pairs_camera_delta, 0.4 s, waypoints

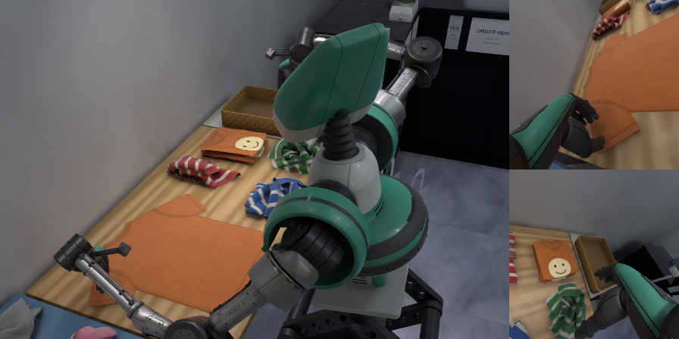R 108 -249 1653, 6 86 51, -33 -47 82, 96, tips 15 -12 123, 21 106 124, 4 106 125, -13 107 122, -28 104 102. L -380 280 1279, 3 83 55, 16 54 -83, 32, tips 15 -23 124, 21 -70 126, 4 -71 125, -12 -71 122, -28 -73 109. Base. Camera 978, -3 -84 -55

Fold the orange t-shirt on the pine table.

R: position x=-78 y=+114 z=-1 rotation rx=-7.9 ry=-16.7 rz=-18.0 | L: position x=+0 y=+0 z=+0 thumb thumb_x=+0 thumb_y=+0 thumb_z=+0 index index_x=+0 index_y=+0 index_z=+0 middle middle_x=+0 middle_y=+0 middle_z=+0 ring ring_x=+0 ring_y=+0 ring_z=+0 little little_x=+0 little_y=+0 little_z=+0 | base forward=+0 left=+0 turn_left=+0.0
